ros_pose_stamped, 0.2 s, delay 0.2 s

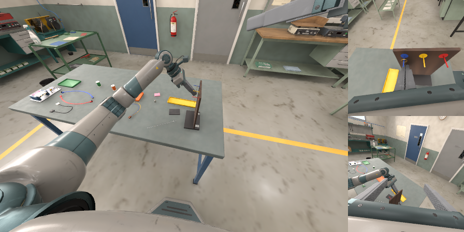R 532 -173 563, 79 49 -38, 54 -84 5, 128. L 712 -18 192, 9 -65 -76, -99 -15 0, 1. Camera 134 11 616, 66 11 -74, 16 -99 0
right_pose: {position: {x: 0.5323, y: -0.1735, z: 0.5628}, orientation: {x: -0.793, y: -0.248, z: -0.540, w: 0.138}}
right_gripper: {position: 0.1280}
left_pose: {position: {x: 0.7124, y: -0.0175, z: 0.1921}, orientation: {x: 0.710, y: -0.612, z: 0.264, w: 0.228}}
left_gripper: {position: 0.0010}

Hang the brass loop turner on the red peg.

right_pose: {position: {x: 0.5326, y: -0.1736, z: 0.5627}, orientation: {x: -0.793, y: -0.248, z: -0.540, w: 0.138}}
left_pose: {position: {x: 0.7107, y: -0.0164, z: 0.1925}, orientation: {x: 0.709, y: -0.612, z: 0.264, w: 0.228}}
left_gripper: {position: 0.0048}
